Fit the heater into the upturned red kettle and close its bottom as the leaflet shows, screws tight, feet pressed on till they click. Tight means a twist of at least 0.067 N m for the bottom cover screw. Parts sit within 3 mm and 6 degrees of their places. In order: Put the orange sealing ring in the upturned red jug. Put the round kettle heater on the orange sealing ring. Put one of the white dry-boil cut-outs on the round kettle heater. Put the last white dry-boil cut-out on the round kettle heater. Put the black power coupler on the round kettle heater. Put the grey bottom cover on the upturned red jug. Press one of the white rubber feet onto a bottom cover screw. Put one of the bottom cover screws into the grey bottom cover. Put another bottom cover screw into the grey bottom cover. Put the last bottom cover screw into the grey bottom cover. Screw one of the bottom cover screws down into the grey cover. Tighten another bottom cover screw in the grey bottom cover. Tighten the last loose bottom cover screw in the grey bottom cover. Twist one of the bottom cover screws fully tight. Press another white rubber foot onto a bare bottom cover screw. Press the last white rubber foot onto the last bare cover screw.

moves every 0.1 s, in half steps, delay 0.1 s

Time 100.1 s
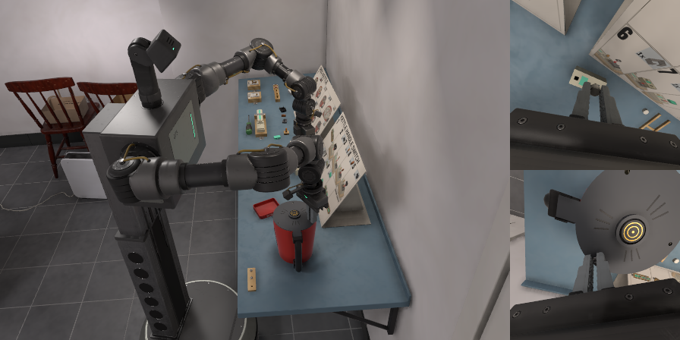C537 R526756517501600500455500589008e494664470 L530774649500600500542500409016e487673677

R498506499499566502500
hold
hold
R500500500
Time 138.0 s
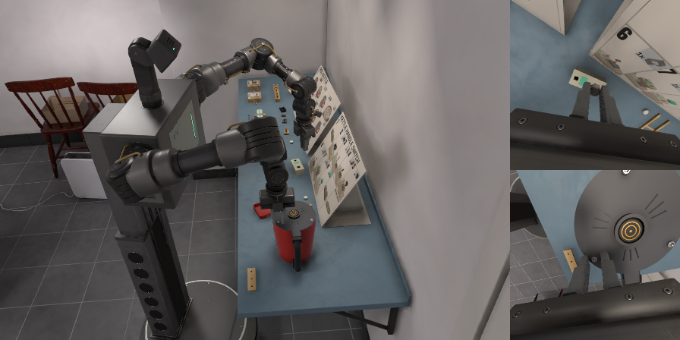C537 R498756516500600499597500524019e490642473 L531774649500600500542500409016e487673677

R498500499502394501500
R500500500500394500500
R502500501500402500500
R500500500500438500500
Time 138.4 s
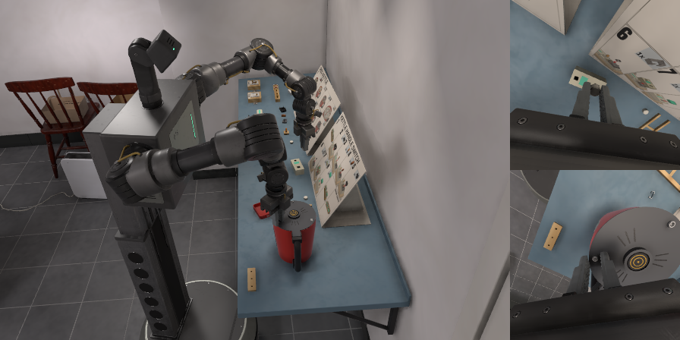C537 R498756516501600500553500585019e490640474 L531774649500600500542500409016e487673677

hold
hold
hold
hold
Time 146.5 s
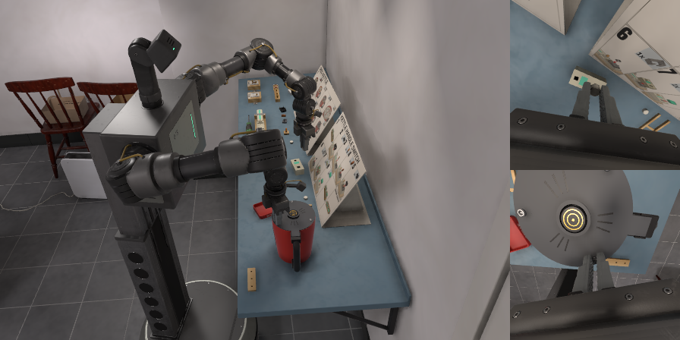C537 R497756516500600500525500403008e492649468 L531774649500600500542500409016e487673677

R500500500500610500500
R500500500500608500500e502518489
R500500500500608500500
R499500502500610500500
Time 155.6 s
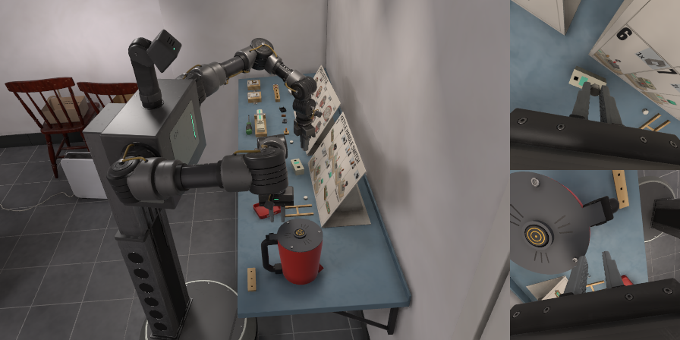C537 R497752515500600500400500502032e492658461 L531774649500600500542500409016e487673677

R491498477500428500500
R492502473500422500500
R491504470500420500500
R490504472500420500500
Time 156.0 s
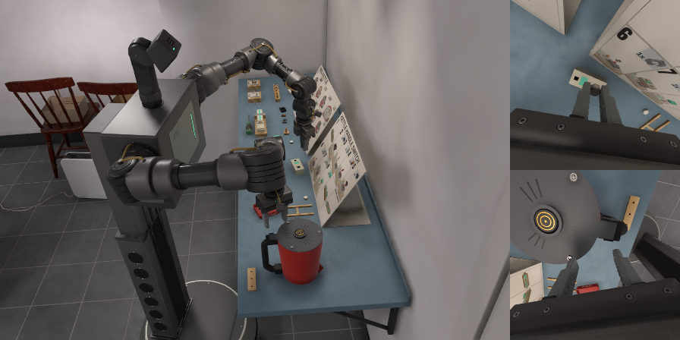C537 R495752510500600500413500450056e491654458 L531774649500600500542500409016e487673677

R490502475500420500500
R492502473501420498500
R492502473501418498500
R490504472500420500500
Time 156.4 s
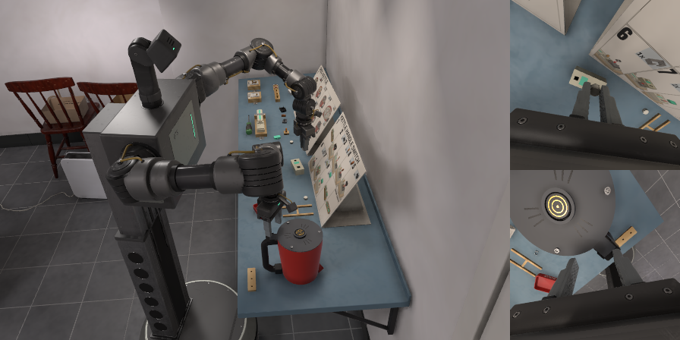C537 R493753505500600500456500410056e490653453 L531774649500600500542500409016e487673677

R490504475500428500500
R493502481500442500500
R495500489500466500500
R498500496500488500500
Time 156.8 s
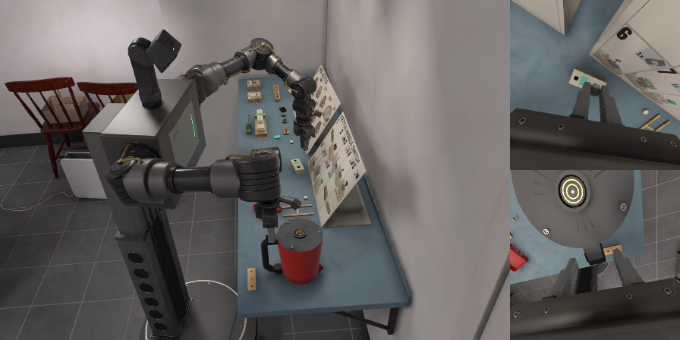C537 R492753500500600500503500400056e488652448 L531774649500600500542500409016e487673677

hold
hold
R500512500
R500526500
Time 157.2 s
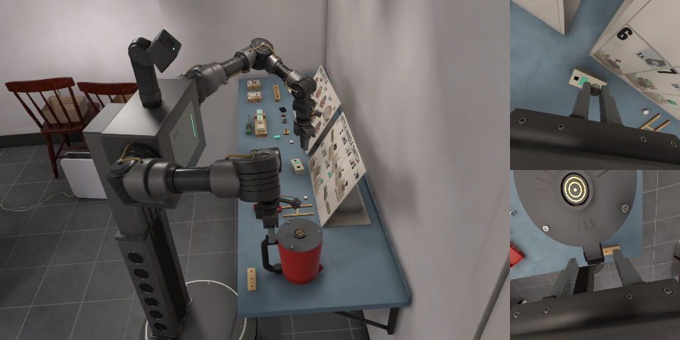C537 R492754500500600500505500400056e488652447 L531774649500600500542500409016e487673677

R500532500500498500500
R500530500
R497528501
R497526501
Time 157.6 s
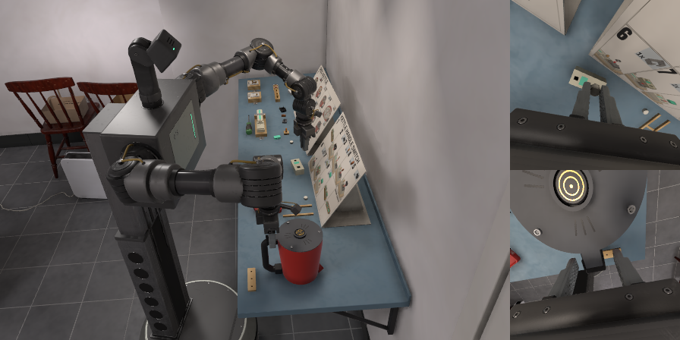C537 R492760500500600500506500400056e489657448 L531774649500600500542500409016e487673677

R500518500
R500506500
hold
R500498500500500500465
R500498500
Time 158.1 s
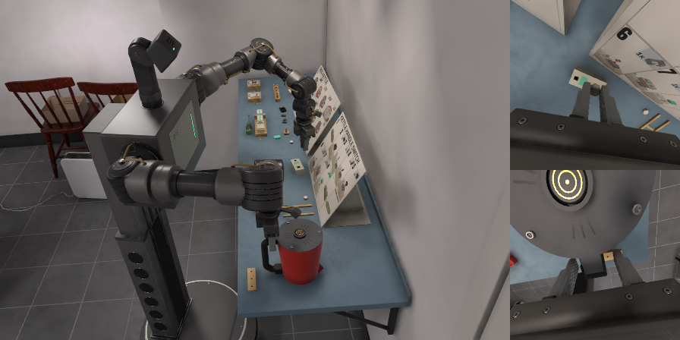C537 R492763500500600500506500400056e490661448 L531774649500600500542500409016e487673677

hold
hold
hold
hold
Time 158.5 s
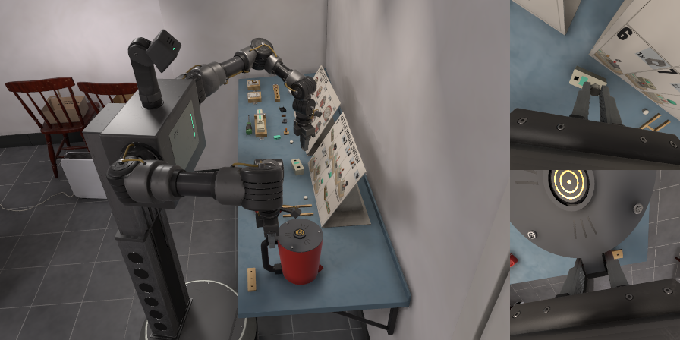C537 R491763500500600500506500400032e490661449 L531774649500600500542500409016e487673677

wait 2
R501500498500494500500
R501500498500488500500
R500500500500480500500
R499500502500476500500
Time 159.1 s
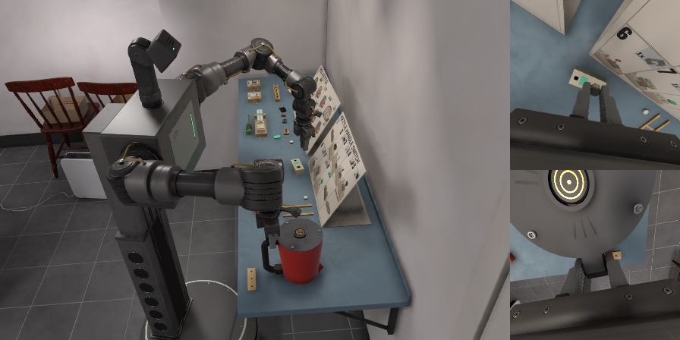C537 R492763500500600500512500401032e490660448 L531774648500600500542500409016e487673677

R501500503500472500500
R499498504502470501500
R501498506502468501500
R503498502502468501500e499492504
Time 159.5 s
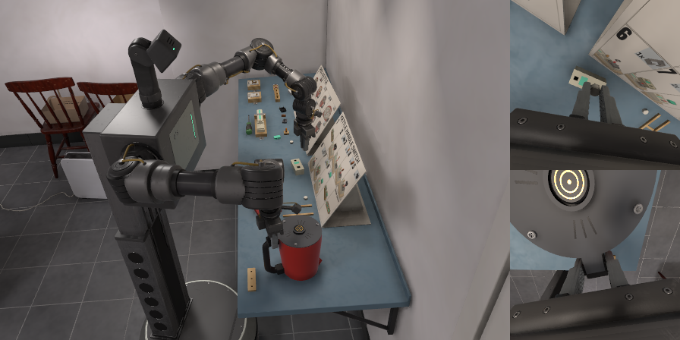C537 R492763500501600500531499405032e490660449 L531774649500600500542500409016e487673677

R506498502502470501500
R506498502502470501500
R506498502502470501500
R506498502500468500500
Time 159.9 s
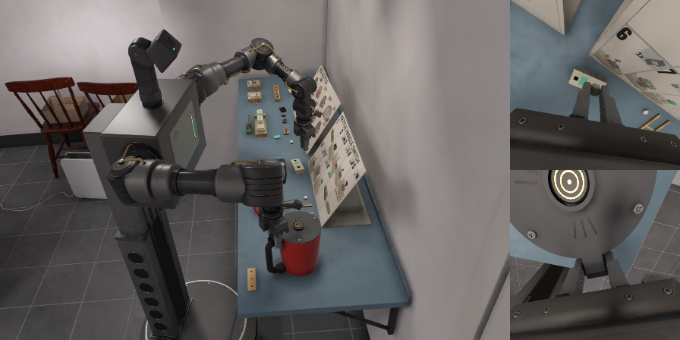C537 R494763499500600500551500414032e490659450 L531774649500600500542500409016e487673677

R508498503500468500500
R511500502502470501500
R511500502502470501500
R511500502502470501500
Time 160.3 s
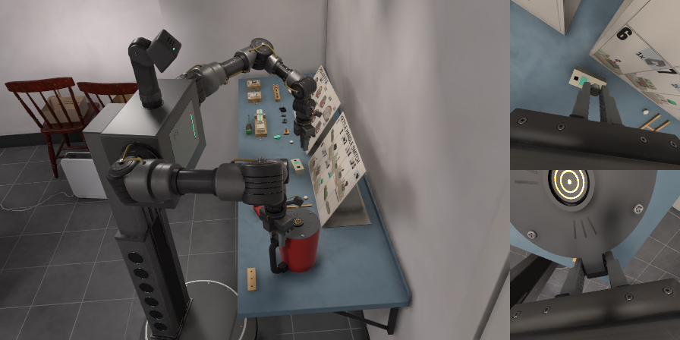C537 R497763499500600500570500429032e490658450 L531774649500600500542500409016e487672677

R513500502500468500500
R515498503500468500500
R515500503500470500500
R515500503503470499500e500490507
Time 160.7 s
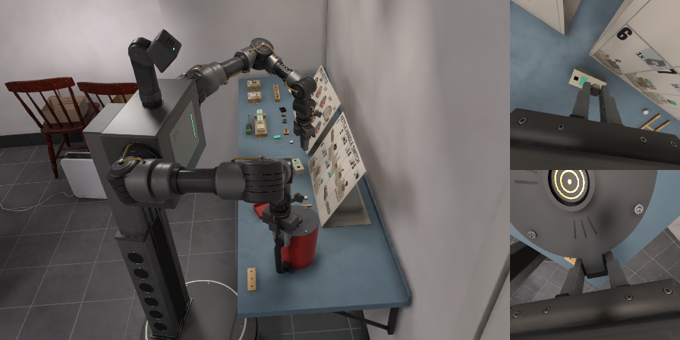C537 R501763500500600499584500446032e490657452 L531774649500600500542500409016e487673677

R518500502503470499500e500490507
R519498503500470500500e502496508
R520500506501470498500e501496506
R521500504501470498500
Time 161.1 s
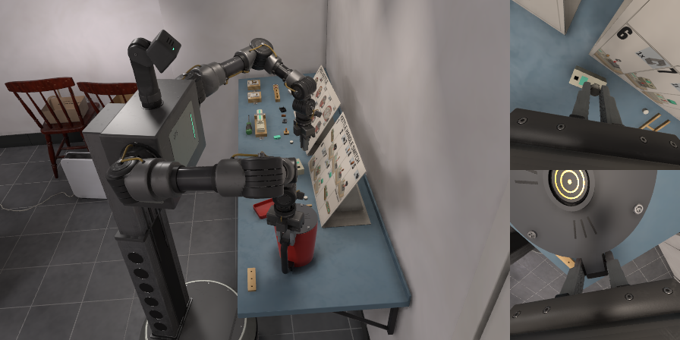C537 R504763500500600500593500464032e490656453 L531774649500600500542500409016e487673677

R521500504501470498500
R520500506501472498500
R520500506502472501500
R521498504500472500500
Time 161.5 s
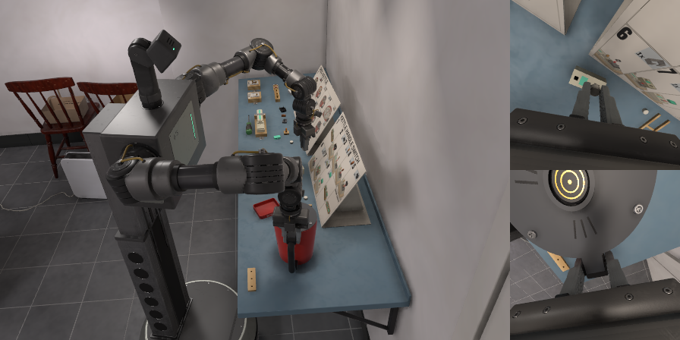C537 R509763501500600499599500485032e491655455 L531774649500600500542500409016e487673677

R519498503501476498500
R515500503500480500500
R511500502500484500500
R508500503501488498500
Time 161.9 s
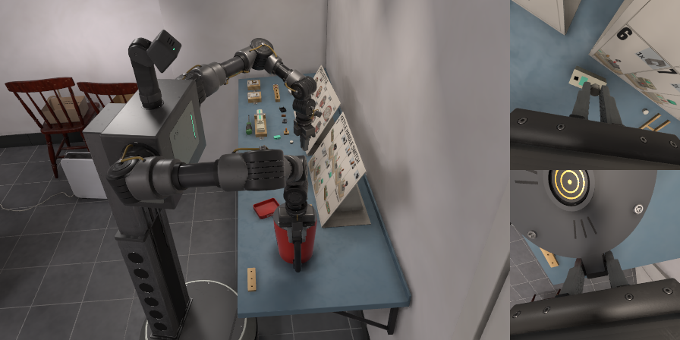C537 R513763501500600500600500501032e491655458 L531774649500600500542500409016e487673677

hold
hold
hold
R500498500501500498516
hold
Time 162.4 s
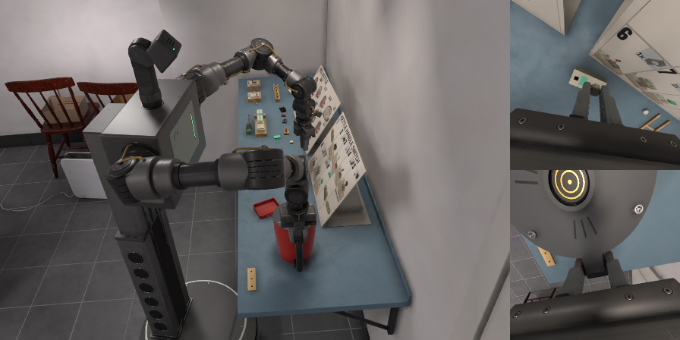C537 R513763501500600500600500506032e491655459 L531774649500600500542500409016e487673677

hold
hold
hold
hold
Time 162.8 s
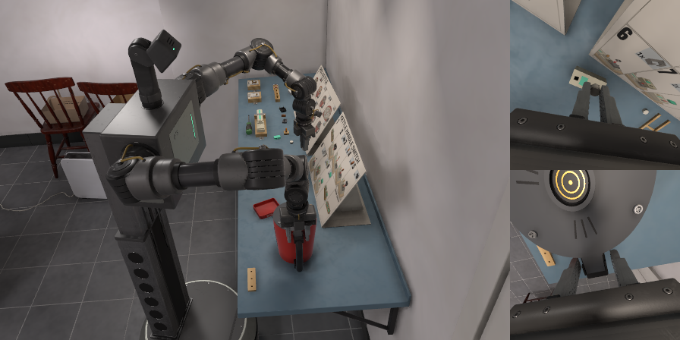C537 R513763501500600500600500506048e491655458 L531774649500600500542500409016e487673677

hold
hold
R500474500
R502450501500498500500
R512446515500484500500
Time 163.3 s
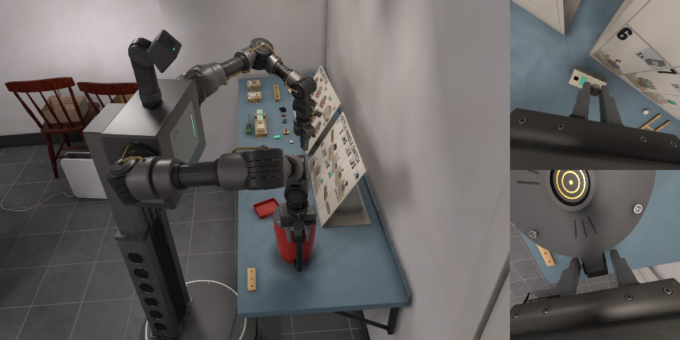C537 R514759502501600500600499506048e490651458 L531774649500600500542500409016e487673677

R526460534499466502471
R546478557499442502500
R559496570500426500500
R550508559500438500500
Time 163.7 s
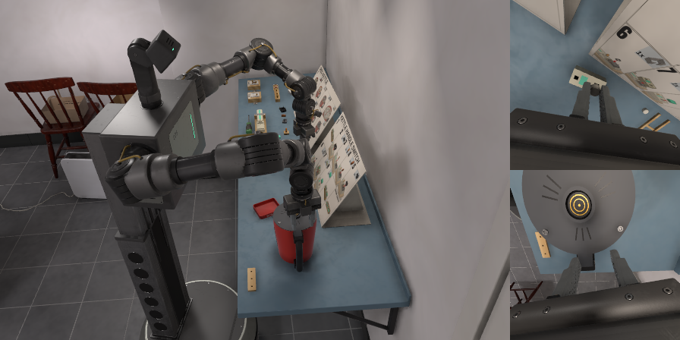C537 R519752508500600500595500530042e491647466 L530774648500600500542500409016e487673677

R531512540500460500500e509524544
R513510516500482500500
R504504501501494498500
hold
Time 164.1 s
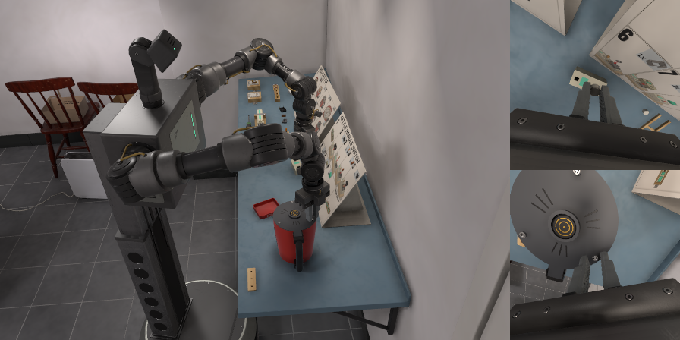C537 R527754518500600500581501559019e493651477 L531774649500600500542500409016e487673677

hold
R500500500
R499502497
R499508497
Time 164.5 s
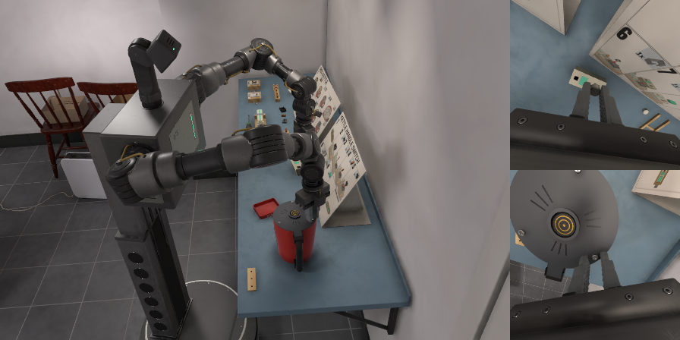C537 R527754517500600500580500559019e493651476 L531774649500600500542500409016e487673677

R499512497
R498510499
hold
hold
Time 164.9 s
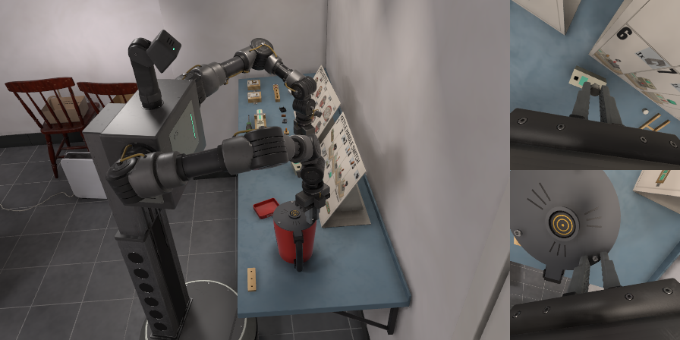C537 R527756517500600500580500559019e493652476 L531774649500600500542500409016e487673677

R500498500500500500488
hold
hold
hold
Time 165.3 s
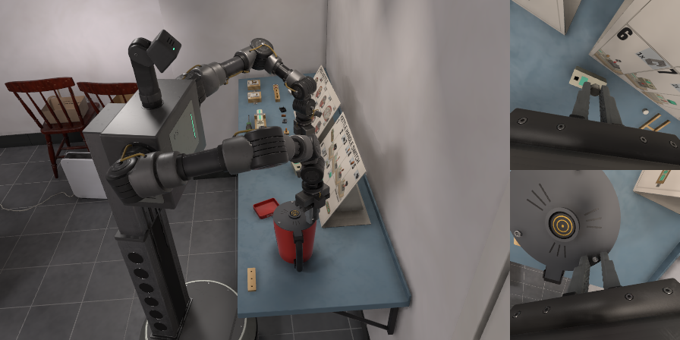C537 R527756517500600500580500559009e493652476 L531774649500600500542500409016e487673677

hold
hold
R498500499500508500497
R498500499500546500500
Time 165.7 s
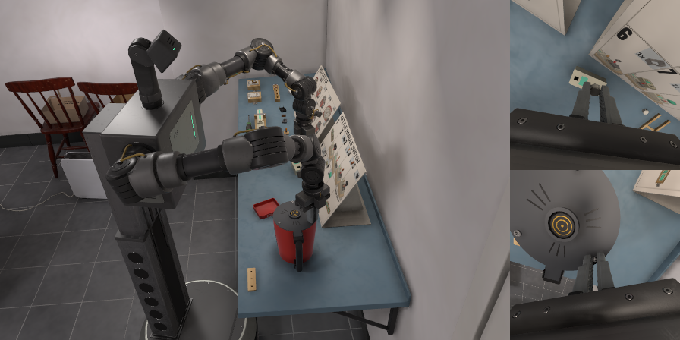C537 R527756517500600500581500559008e493652476 L531774649500600500542500409016e487673677

R498500499502586501500
R498500499502604501500
R500500500500608500500
R500500500500608500500
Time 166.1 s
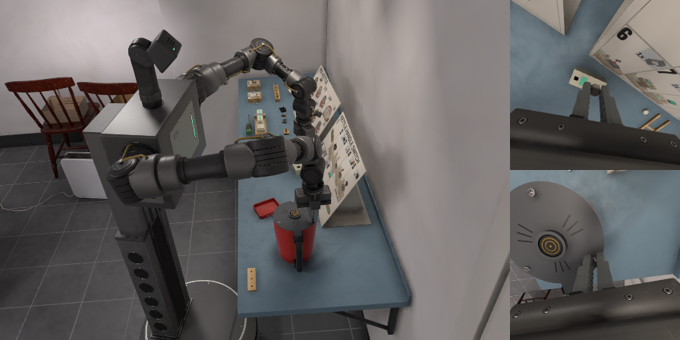C537 R527756517500600500600500501008e494656473 L531774649500600500542500409016e487673677

R500500500500610500500
R500500500500610500500
R500500500500608500500
R500500500500608500500e501512498
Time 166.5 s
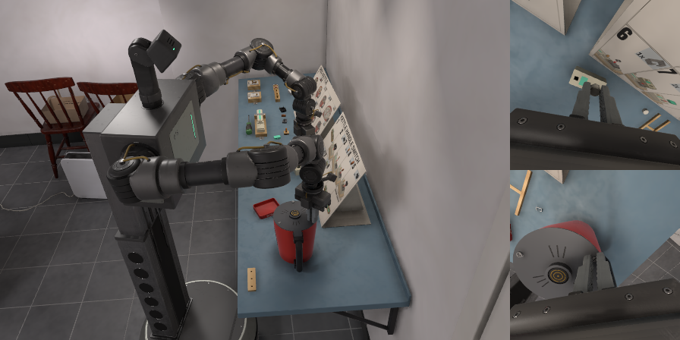C537 R527756517500600500570500428008e494662471 L531774649500600500542500409016e487673677

R500500500500610500500e501502503
R500500500500608500500e500498500
R500500500500608500500e500498500
R501500498500608500500e499496497
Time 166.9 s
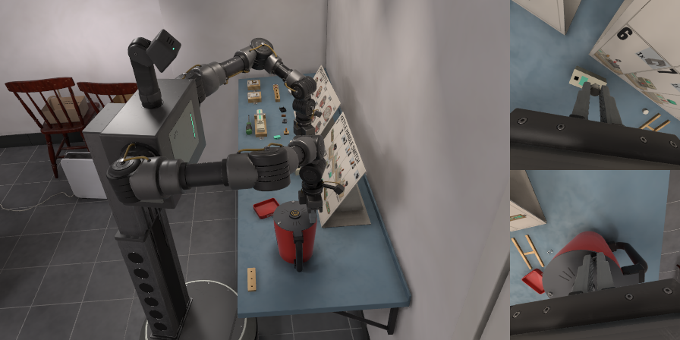C537 R527756517500600500496500400008e495664470 L531774649500600500542500409016e487672677

R501500498500608500500e500502500
R501500498500610500500e500502500
R498500499500610500500e500500500
R498500499500610500500e500500500
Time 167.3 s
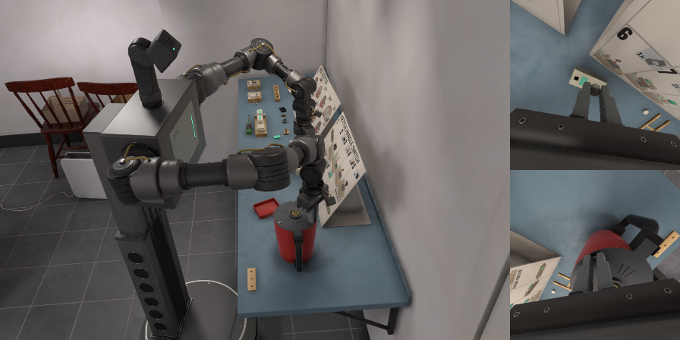C537 R527756517500600500425500434008e495664470 L531774649500600500542500409016e487673677

R498500499500608500500e499494504
R498500499500610500500
R498500499499610502500e501502503
R498500499499610502500e501500503
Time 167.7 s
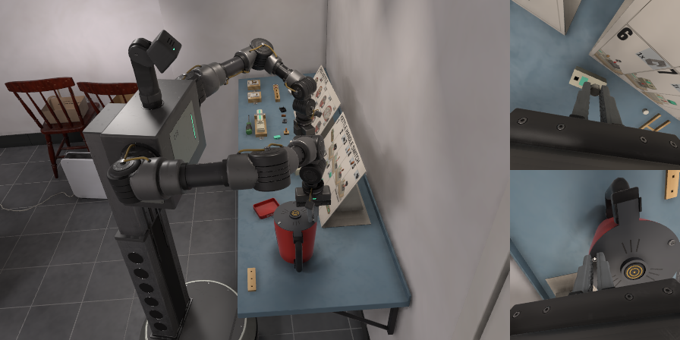C537 R527756517500600500402500520008e495664470 L531774649500600500542500409016e487673677

R497500501500608500500e500498500
R497498501500608500500e500500500
R497498501500608500500e500500500
R497500501500608500500
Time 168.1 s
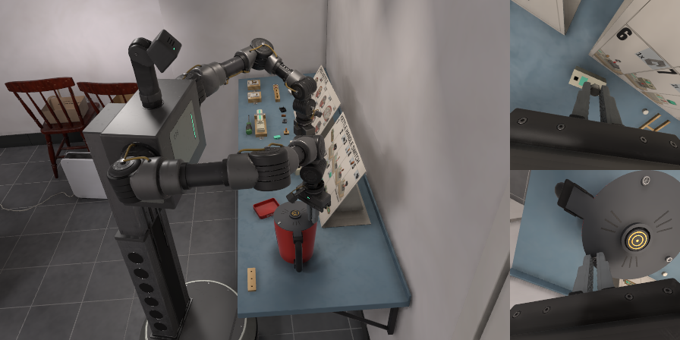C537 R527756517500600500446500584008e495664471 L531774649500600500542500409016e487673677

R497500501502602501500
R497500501502564501500
hold
hold
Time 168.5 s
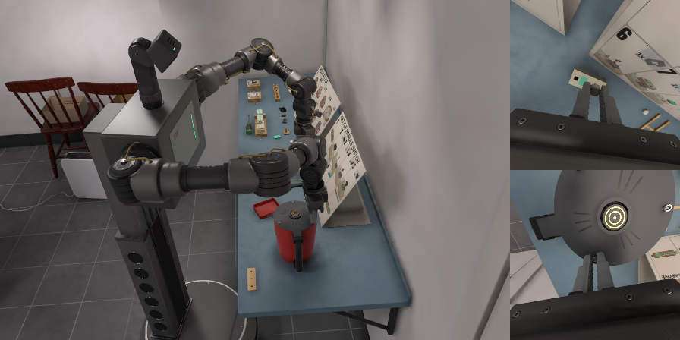C537 R527756517500600500492500600008e495667469 L531774649500600500542500409016e487673677

hold
R497500501500500500511
hold
hold
hold
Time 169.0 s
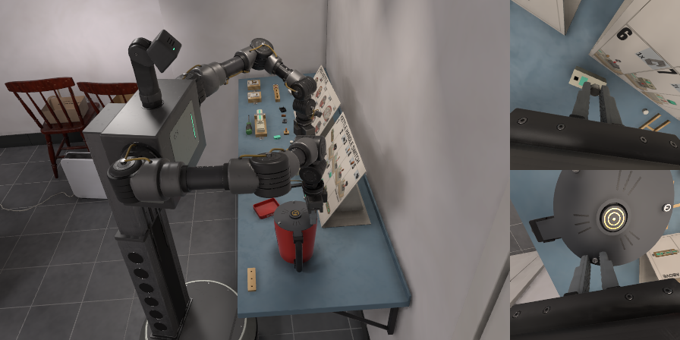C537 R527756517500600500493500600019e495667469 L531774649500600500542500409016e487673677

R500498500500476500500e499486504
R500498500500434500500
R500500500500404500500
R500500500500396500500
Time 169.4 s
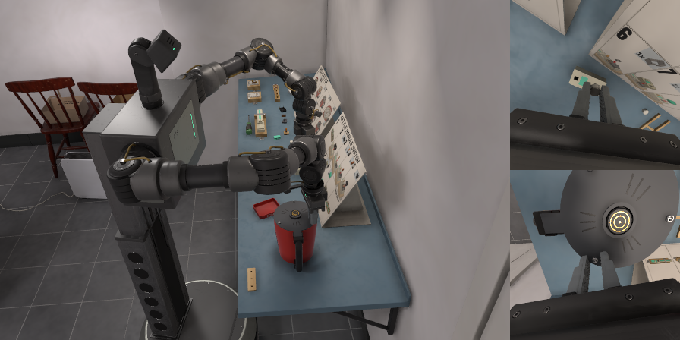C537 R527756517500600500462500593019e495664470 L531774649500600500542500409016e487673677

R500498500500394500500e498472511
R498500499500396500500
R500500500500396500500
R499500502500396500500e496470517
